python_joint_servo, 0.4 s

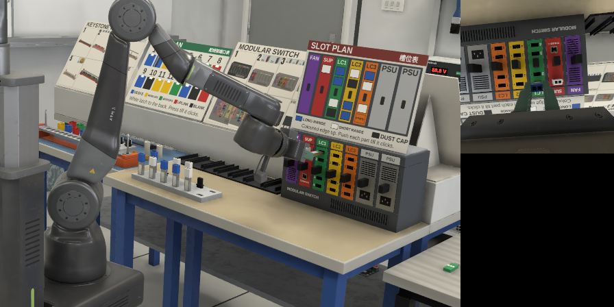R joints 54 22 92 87 39 -104, 495 -371 157, 92 -20 -34, 21 98 0, 18. Torso joints 286. Base. Camera -1108 -1046 574, 85 47 -24, 50 -86 7
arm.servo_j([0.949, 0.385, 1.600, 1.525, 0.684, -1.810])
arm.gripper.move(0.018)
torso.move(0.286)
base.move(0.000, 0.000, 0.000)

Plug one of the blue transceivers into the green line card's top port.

arm.servo_j([0.930, 0.401, 1.578, 1.526, 0.668, -1.801])
arm.gripper.move(0.000)
